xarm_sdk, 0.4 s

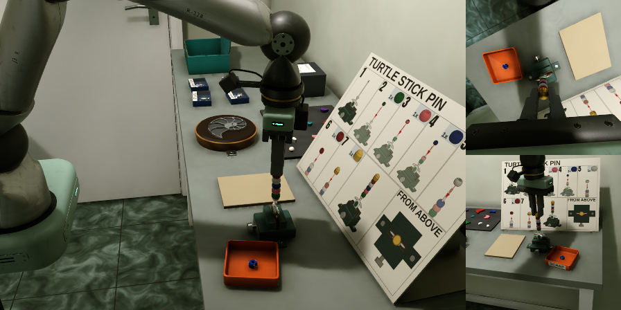R 557 -187 1026, 0 0 -100, 32 95 0, 16. Camera 375 -838 1436, 14 85 -50, 99 -16 0
arm.set_servo_cartesian([557.4, -186.5, 1026.4, 179.9, 0.0, 161.4])
arm.set_gripper_position(125)

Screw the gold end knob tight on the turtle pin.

arm.set_servo_cartesian([557.4, -186.6, 1026.3, 179.9, -0.1, 112.9])
arm.set_gripper_position(95)
